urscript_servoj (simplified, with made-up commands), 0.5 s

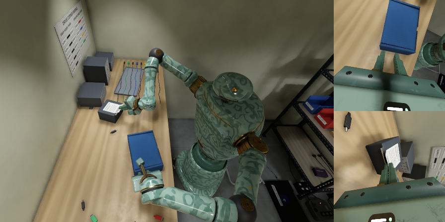R joints 140 39 -137 122 -163 104 2, 590 -317 945, 65 -54 -54, 42 -33 84, 0. L joints 118 40 -97 78 -73 88 -88, 596 139 984, -7 -61 -79, -99 11 0, 25. Torso joints 197. Base. Camera 696 425 1714, -34 -60 -73, -91 40 10
right: servoj([2.4480, 0.6833, -2.3892, 2.1251, -2.8461, 1.8093, 0.0423])
right: rq_move(255)
left: servoj([2.0572, 0.6938, -1.6949, 1.3593, -1.2817, 1.5378, -1.5443])
left: rq_move(197)
set_torso([0.197])
set_base([0.000, 0.000, 0.0000])

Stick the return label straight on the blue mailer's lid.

right: servoj([2.5842, 0.7015, -2.3362, 2.1158, -2.7189, 1.8209, -0.0961])
left: servoj([2.0562, 0.6931, -1.6952, 1.3568, -1.2817, 1.5382, -1.5464])
set_base([0.000, 0.000, 0.0001])
